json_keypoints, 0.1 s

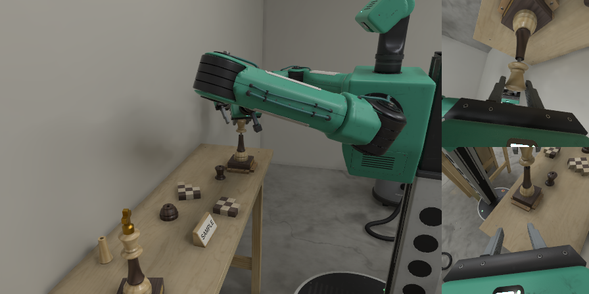R 637 -214 146, -53 47 -70, 67 74 0, 50. L 539 -52 193, 45 -63 -64, 81 58 0, 40. Camera 105 1088 553, 39 -85 -36, -91 -41 -2
{"right": {"points": [700.0, -271.1, 230.2, 613.2, -240.1, 145.8, 660.1, -188.3, 145.6]}, "left": {"points": [485.4, 23.5, 269.8, 563.9, -34.2, 193.4, 514.8, -69.2, 193.3]}}

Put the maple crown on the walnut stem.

{"right": {"points": [699.6, -271.0, 230.6, 612.8, -240.0, 146.2, 659.6, -188.2, 145.9]}, "left": {"points": [484.8, 24.1, 255.9, 559.2, -36.4, 179.5, 518.0, -65.9, 179.5]}}
